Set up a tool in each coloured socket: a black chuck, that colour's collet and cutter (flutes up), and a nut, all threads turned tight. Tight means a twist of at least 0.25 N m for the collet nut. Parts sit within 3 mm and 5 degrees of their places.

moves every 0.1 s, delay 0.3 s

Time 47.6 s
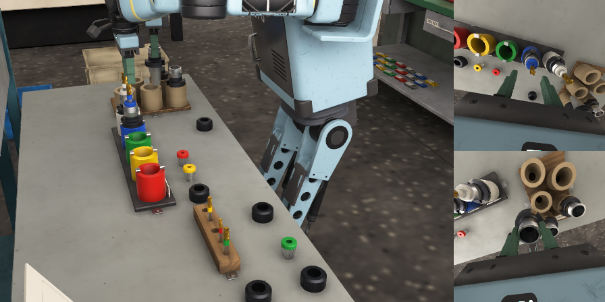C529 R447635640500600501480499598040e450566714 L437631582500600500467500595054e491563523

R515497466499491500500e490498464 L534513459500496500500e531503461
R512498466500491500500e492498464 L534515460500496500500
R509498466500491500500e493499463 L533515460500496499500
R505497464500491500500e495499463 L533513460500496499500
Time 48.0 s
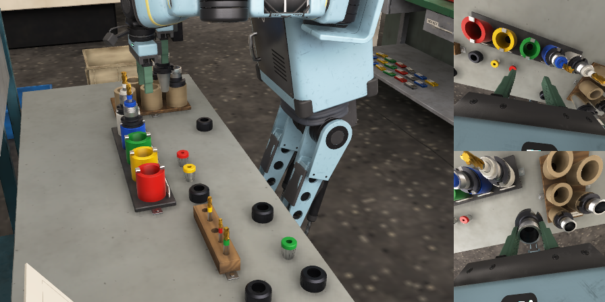C529 R455635626500600500467500594040e445565700 L451634564500600500462500592054e504562505

R503499464500491500500e497501463 L534516459500495499500
R499497464500491500500e499500464 L533514459500495500500
R497497464500491500500e501501466 L534515460500496500500
R494498465500491500500e502502467 L534516460500496500500
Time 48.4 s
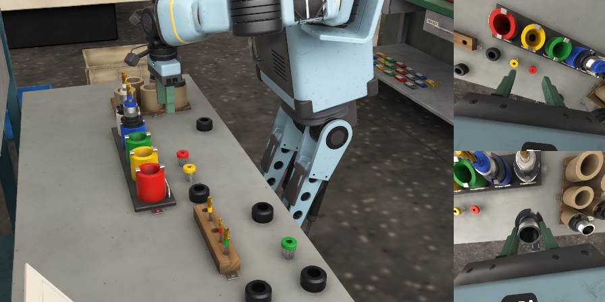C529 R458636611500600501454500589040e443565683 L466640547500600500456500590054e520565490

R491496465499491501500e503501468 L533514460500496500500
R489498466499491500500e504503469 L534515460500496499500
R487498466500491500500e506503469 L533514460499496500500
R485497467500491500500e507503469 L533514459499496500500
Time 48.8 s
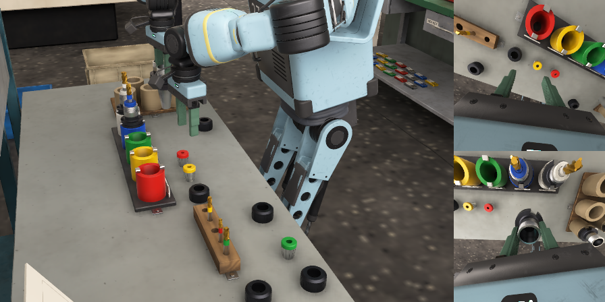C529 R456636595500600501442500582040e443567669 L480647529499600500450499587054e541569481

R484498468500491500500e508504470 L534516460500496499500
R484497470500492500500e509504472 L533515460500495500500
R486496472500492501500e510503473 L533514460500495500500
R488498476500493501500e509503476 L534515459500496500500
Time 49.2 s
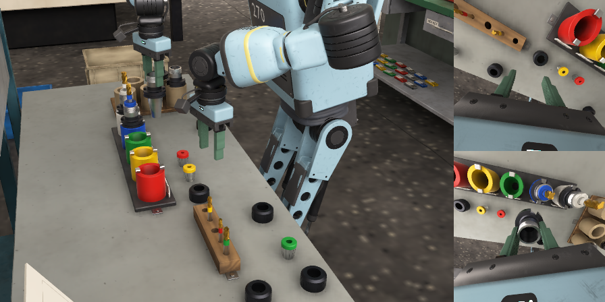C529 R450636580501600500432500573040e446569655 L494653511500600500445500584054e562573477

R490498480500494500500e509503480 L534515459499496500500
R492497485500496500500e508501484 L533514460499496500500
R494497489499497500500e507500488 L532514460500496500500
R496498493500498500500e504501492 L532514461500496500500
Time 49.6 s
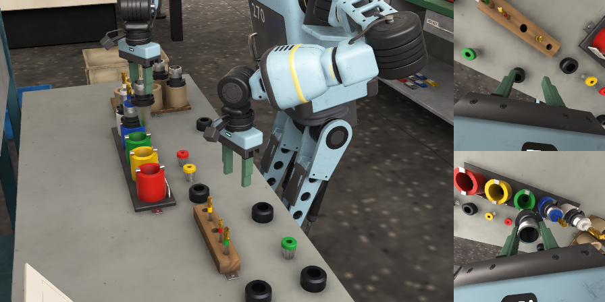C529 R444636569500600501424500565040e450571644 L509660493500600501440499580054e582577479

R497497495500499500500e503500494 L530513464499496500500
R499498497500499500500e502500496 L526511470499497500500
Re501498499 L519507476500497500500
L513506484
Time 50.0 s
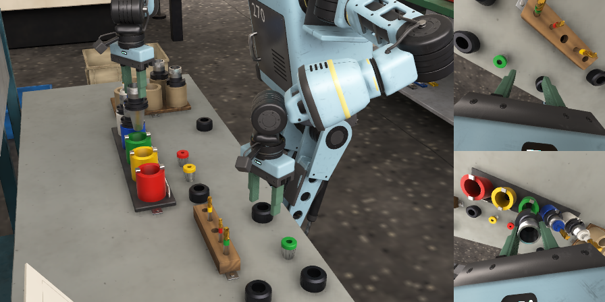C529 R442636564500600500421500561040e453572640 L523666476500600500435499576054e594579482

L508504491
L503501496
hold
hold
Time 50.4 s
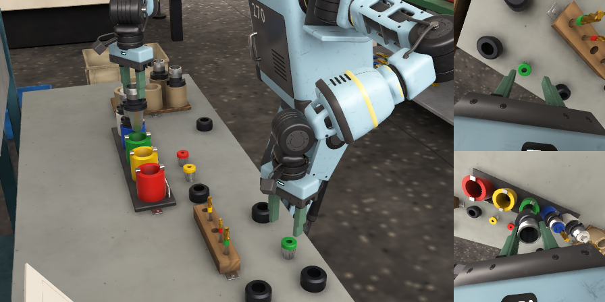C529 R441637563500600500421500561040e453572640 L530669466500600501432500574054e598579484

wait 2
R500502500 L501504500
R500508500 L502509500
R500514500 L504514500
R500518500 L503517500
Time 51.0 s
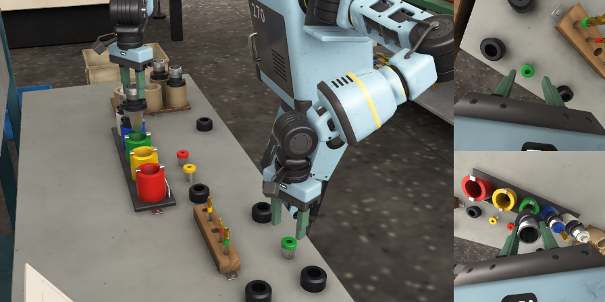C529 R441636563500600500421500561040e453572640 L530669466500600500432500574054e597579484

R500525500 L502515500499499500500
R500530500 L501511500499499500468
R500528500
R500522501
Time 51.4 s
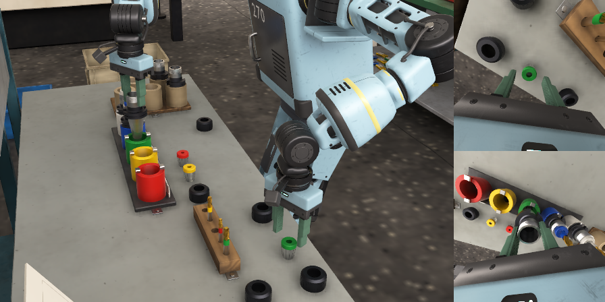C529 R441645563500600500421500561040e453578639 L532676466500600500432500574054e595579483

R501514500
R501507500 L501500501
R500502500
hold
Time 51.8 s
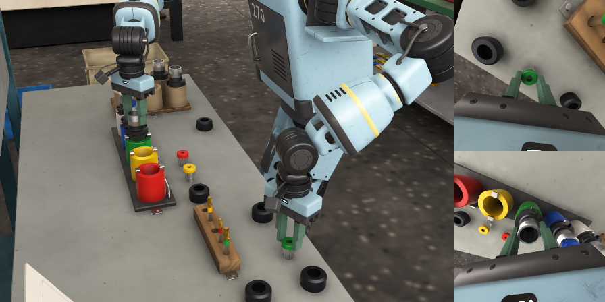C529 R441657563500600500421500561040e455584638 L532678466500600500432500573031e594579482

hold
hold
R500501500500500500523 L500494500
L498487502500501500500
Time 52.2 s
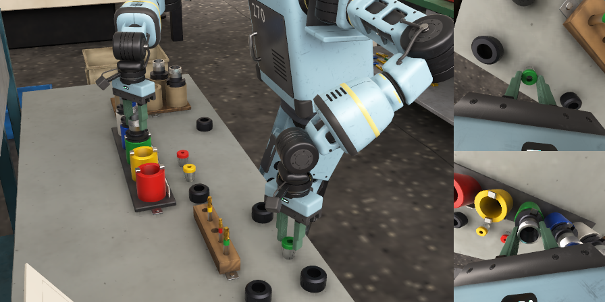C529 R441659563500600500421500561040e455584638 L532678466500600499432500573031e594579482

L491479508500502500500
R500499501 L484473517500503500500
R500493501 L477474525500504500500
R500483501 L472478530500504500500
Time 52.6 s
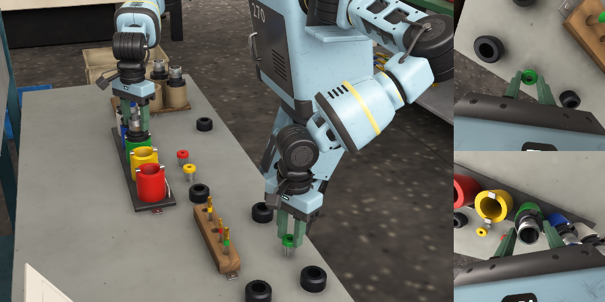C529 R441659563500600500421500561063e455585638 L531674467500600500432501574031e596578483

R500469502500503501500 L468483533501504500500
R500457506500505500500 L467486534501505500500
R499453516500507500500 L468487535500505500500
R498457529500509500500 L468488535500504500500
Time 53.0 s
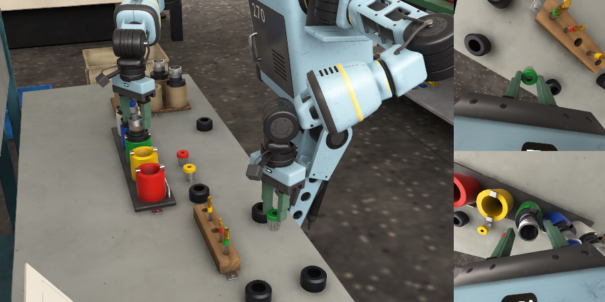C529 R441654564500600500421500561063e454580639 L521664478500600499437501577031e590577481

R497468542500510500500e483475543 L467489536500504500500
R496479550500509500500e484480550 L467489535500504500500
R496490554501509499500 L467488535500505501500
R496497556501509499500 L468488535501505501500
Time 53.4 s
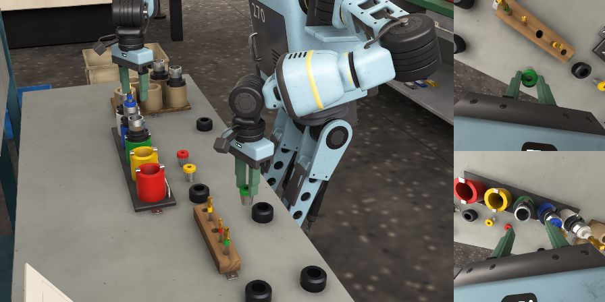C529 R441635573499600499429500570063e447569652 L507659493500600500442500581031e575576478

R496501557500510499500 L468489535501504500500
R496503557500510500500 L468489535500504500500
R496504556500509500500 L467489535500504500500
R496504555500509500500e506498553 L467489534500504500500
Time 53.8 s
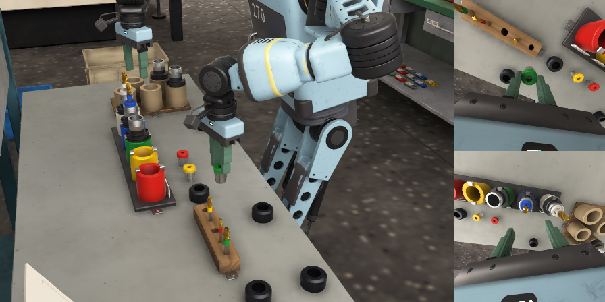C529 R439631596500600500439500579063e443565676 L493654508500600500448500585031e557575477

R496504555501509499500e509498552 L468489534500504500500
R496504556501510499500e513501552 L468488534500505501500e456492516
R496504556500510500500e517503552 L467489535500505501500
R495502556500509500500e521502551 L467488535500504501500
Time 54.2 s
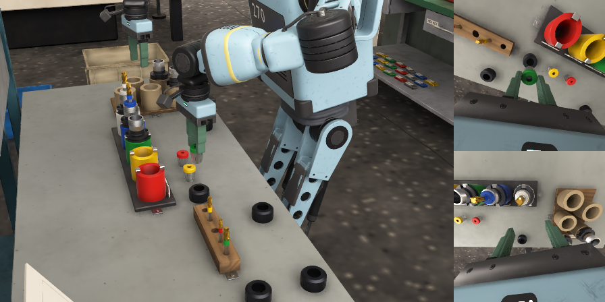C529 R437633620499600499451500587063e445565700 L478650524500600500453500588031e537573482

R496504556501509500500 L468489535500504500500
R496504555501509500500 L468489534500504500500
R496503555500509500500 L467489535500504500500
R496504556500510500500 L468490534500504500500
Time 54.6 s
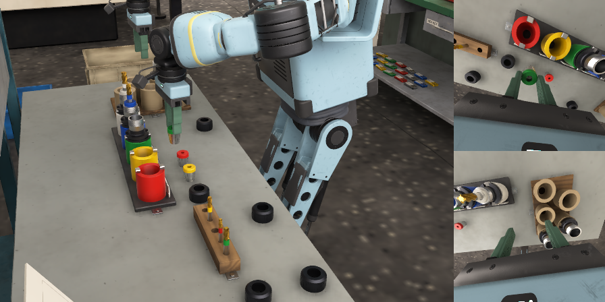C529 R435634645500600500464500593063e454567722 L464645539500600500459500591031e519570491

R496504556500510500500 L470491532500504500500
R496504556500509500500 L473492529501504501500
R496503555501509500500 L478495524501503501500
R496503555501509500500 L483497518500503500500
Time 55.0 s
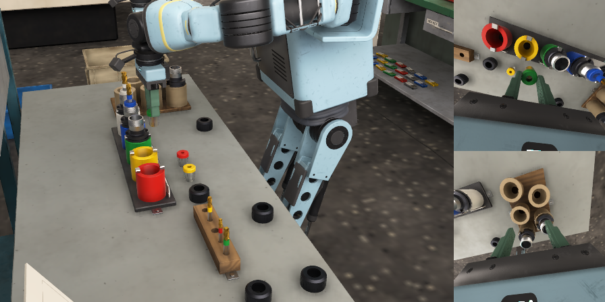C529 R433636669500600500478500598063e468570741 L450641554500600500465501594031e504570503

R495505555500510500500 L488499512
R495506555500510500500 L493500507e494497509
R496508552500509500500 L497501503
R497510547500508500500 L499500501
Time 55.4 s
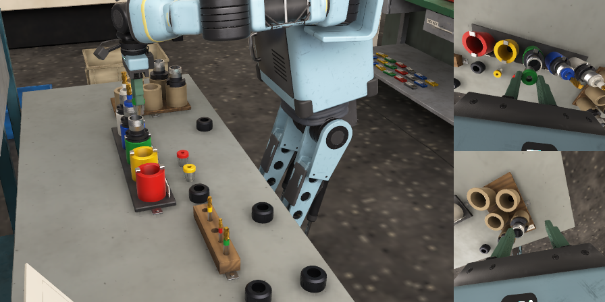C529 R431637693500600500491500600063e484573753 L441639564500600500469500595031e497570512

R498512534501506500500
R498512519501504500500
R498507508
R500502502
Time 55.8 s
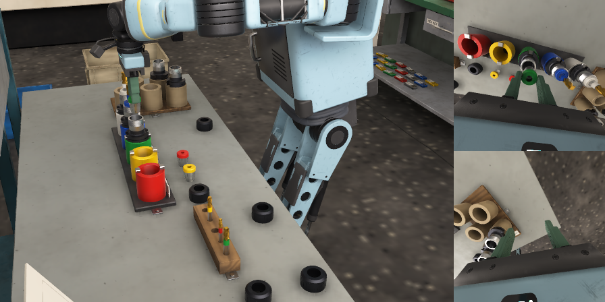C529 R430641715500600500505500600063e494575758 L440639565500600500469500595031e496570513

hold
hold
L500505498
L499512497
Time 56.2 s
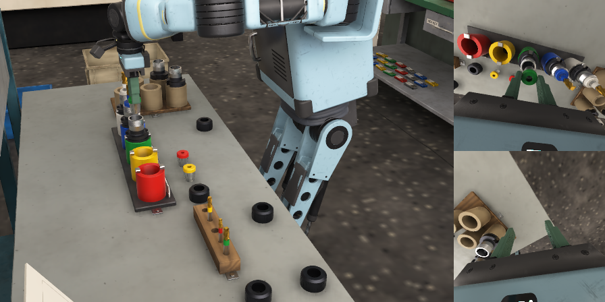C529 R429644718500600500507500600063e495575758 L440639565500600500469500595031e496570513

L499519497
L499521499
L500520500
L500515500500500500523
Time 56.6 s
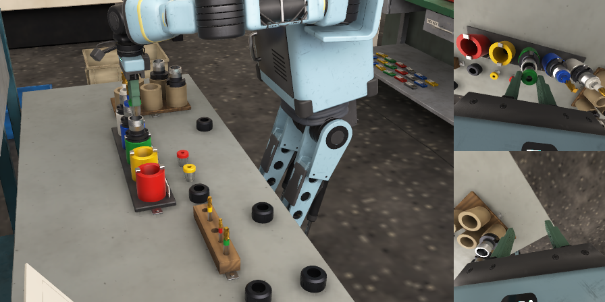C529 R429644718500600500507500600063e495575758 L440643564500600500469500595031e496572513

L500508500
hold
hold
hold
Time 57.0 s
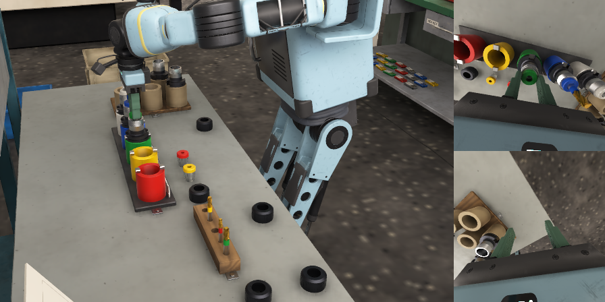C529 R429644718500600500507500600063e495575758 L440650564500600500469500595045e496576514

hold
L500493499
L502487497
L509486489
R500500500 L517490479500500500480
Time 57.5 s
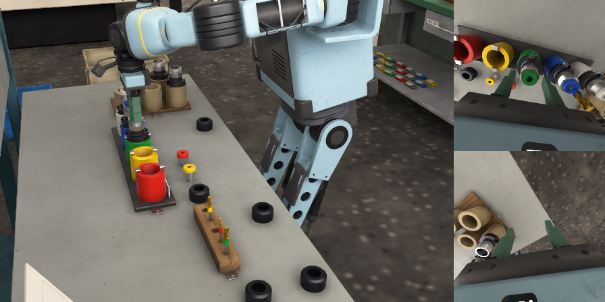C529 R429644718500600500507500600063e495575758 L440650564500600500469500595054e496575513

L524495467
L529500460
L532505458e536497466
L532506458
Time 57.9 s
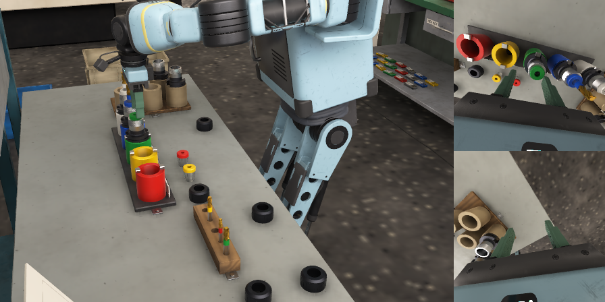C529 R429644718500600500507500600063e495575758 L445645558500600500469500595040e503572504

L531507458
L531508458
L532508458
L532508458
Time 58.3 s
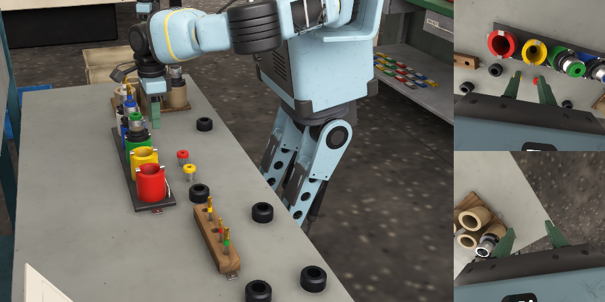C529 R429644718500600500507500600063e495575758 L458647539500600500469500595034e520572490

L531508458e543500483
L531508459
L529507460
L527507464
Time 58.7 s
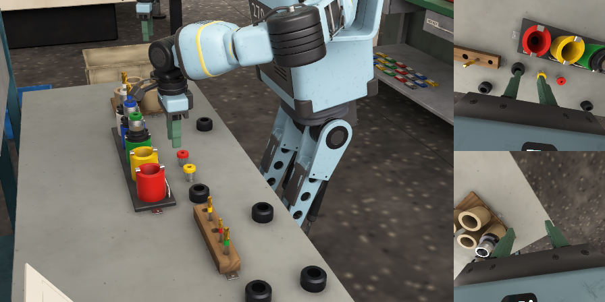C529 R429644718500600500507500600063e495575758 L472651521500600500469500595034e539573481

L520505473
L513503483
L506501492
hold
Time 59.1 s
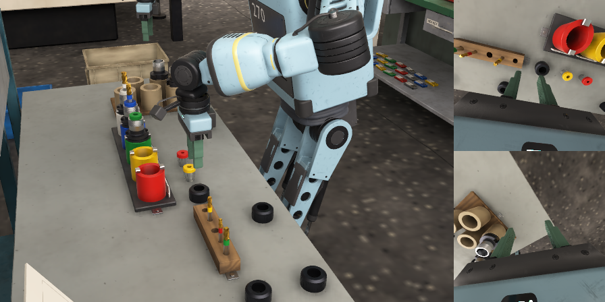C529 R429644718500600500507500600063e495575758 L484654504500600500469500595034e555575478

hold
hold
B500503500
B500509500
B500515500
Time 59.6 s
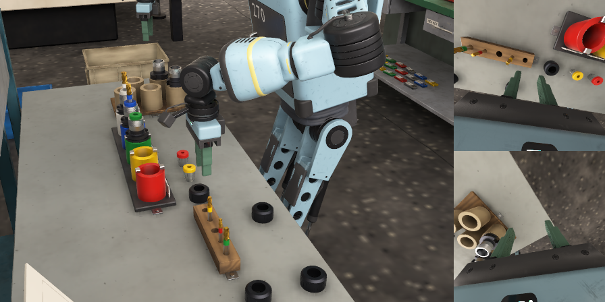C529 R429644718500600500507500600063e495575758 L487654501500600500469500595034e557575477

B499520499
B499525499
B499529500
B499532500
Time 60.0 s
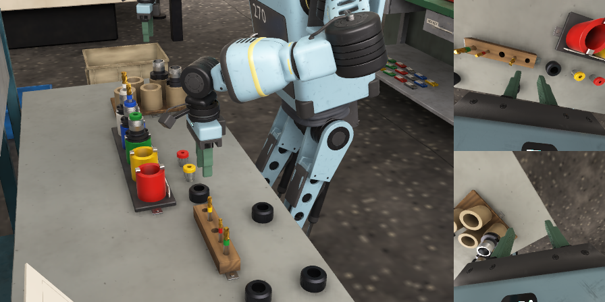C529 R431644714500600500507500600063e497575752 L488654497500600500469500595034e558575472

B499534499
B500536499
B500536499
B499534500
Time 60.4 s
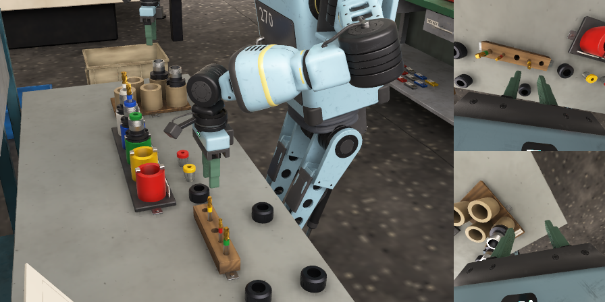C529 R435644702500600500507500600063e501575740 L492654485500600500469500595034e563575459

B499532500
B499529499
B499525499
B500520500
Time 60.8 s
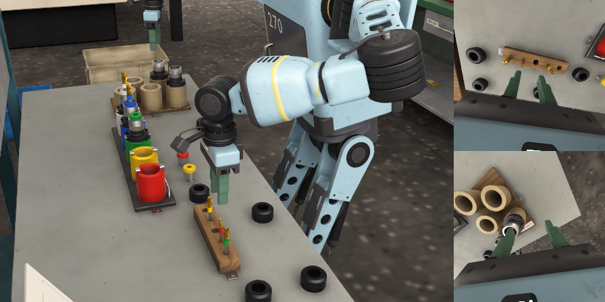C529 R440644687500600500507500600063e506575725 L497654470500600500470500595034e567575445

B500515500
B500509500
hold
hold
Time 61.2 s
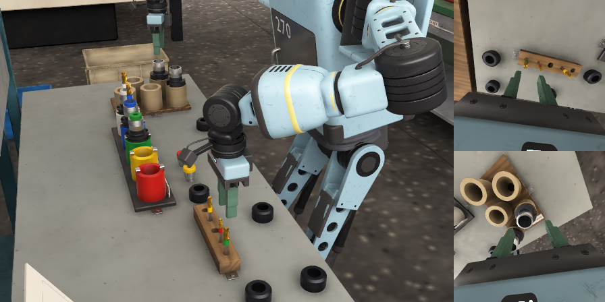C529 R444644678500600500507500600063e510575717 L500654461500600500470500595034e570575436

hold
hold
hold
hold
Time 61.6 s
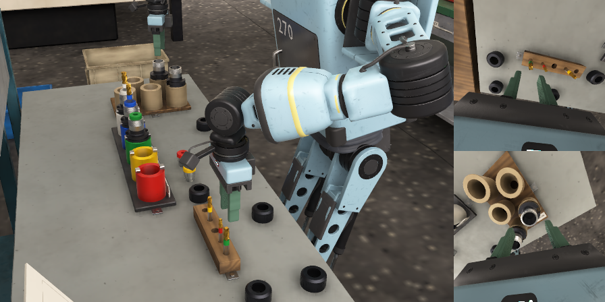C529 R444644677500600500507500600063e510575716 L500654460500600500470500595034e570575436

hold
hold
R500501500500503500500 L500500500500497500500
R500501500500506500500 L500501500500493500500
